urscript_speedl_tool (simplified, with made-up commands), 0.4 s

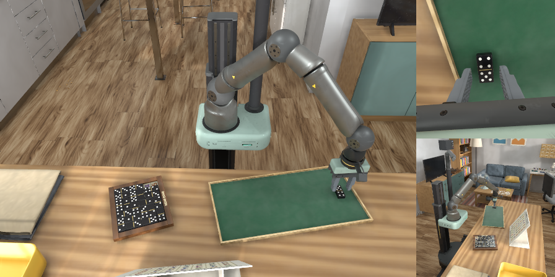R 434 870 718, 0 100 0, -100 0 -6, 41. Base. Camera 912, -2 66 75, 100 3 0

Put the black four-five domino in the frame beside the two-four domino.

speedl(in_tool([0.001, 0.000, 0.035, 0.00, 0.00, 0.00]), a=5)
rq_move(160)
set_base([0.000, 0.000, 0.000])
